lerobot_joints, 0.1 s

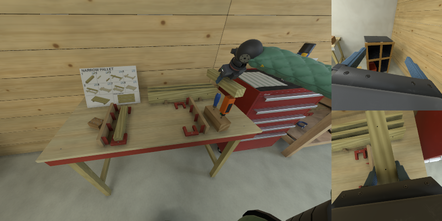R joints 85 77 -69 124 -108 83 44, 697 -437 276, 54 -5 -84, 2 -100 7, 45. L joints 128 21 66 137 -36 -93 65, 109 848 480, 42 91 -7, 90 -42 -10, 110. Torso joints 602. Base. Head -9 39. Camera 143 -15 552, 76 -12 -63, -16 -99 0
{"right_j1.pos": 84.9, "right_j2.pos": 76.9, "right_j3.pos": -69.2, "right_j4.pos": 124.3, "right_j5.pos": -108.0, "right_j6.pos": 83.1, "right_j7.pos": 44.0, "right_grip.pos": 41, "left_j1.pos": 127.7, "left_j2.pos": 21.0, "left_j3.pos": 66.3, "left_j4.pos": 136.9, "left_j5.pos": -35.7, "left_j6.pos": -93.1, "left_j7.pos": 64.5, "left_grip.pos": 100, "t1.pos": 602.3, "forward.pos": 0.0, "left.pos": 0.0, "turn_left.pos": 0.0, "pan.pos": -8.9, "tilt.pos": 39.0}

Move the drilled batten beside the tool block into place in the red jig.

{"right_j1.pos": 86.9, "right_j2.pos": 71.4, "right_j3.pos": -70.9, "right_j4.pos": 126.1, "right_j5.pos": -111.0, "right_j6.pos": 87.8, "right_j7.pos": 49.9, "right_grip.pos": 32, "left_j1.pos": 127.8, "left_j2.pos": 21.0, "left_j3.pos": 66.3, "left_j4.pos": 136.9, "left_j5.pos": -35.7, "left_j6.pos": -93.2, "left_j7.pos": 64.5, "left_grip.pos": 100, "t1.pos": 602.7, "forward.pos": 0.0, "left.pos": 0.0, "turn_left.pos": 0.0, "pan.pos": -8.9, "tilt.pos": 39.0}
